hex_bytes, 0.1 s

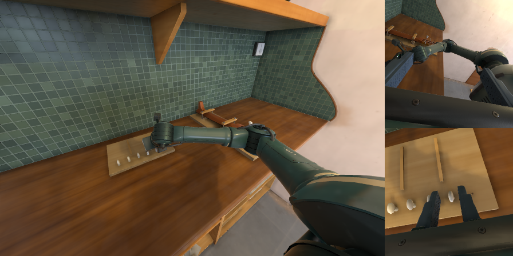R -165 368 450, -37 70 61, 85 -1 53, 30. L -287 47 124, 88 13 46, 47 -19 -86, 110. Base. Head -26 32. Camera 428, 0 53 85, 100 0 0

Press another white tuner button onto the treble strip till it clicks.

7D47FE84E800800800BA8800800800800800800000800800800800800
